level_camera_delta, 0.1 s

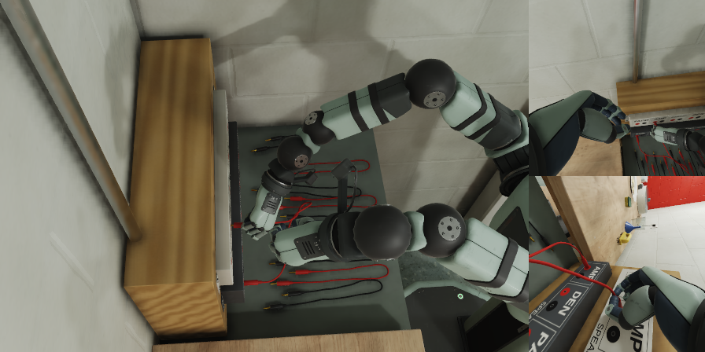R -41 1091 503, -56 83 4, -8 0 -100, 0, tips 14 32 89, 16 44 91, 5 36 57, -8 34 51. L 34 776 356, -8 79 60, 90 -20 39, 9, tips 13 -29 105, 18 -50 105, 3 -50 105, -10 -51 102. Base. Camera 1363, -1 87 50, 100 1 0

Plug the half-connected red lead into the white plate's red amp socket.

R494498501500500500500t502513493i503487492m500500497r500500499 L500500500500500500501t500500500i500499500m500500500r500499500 B500500500
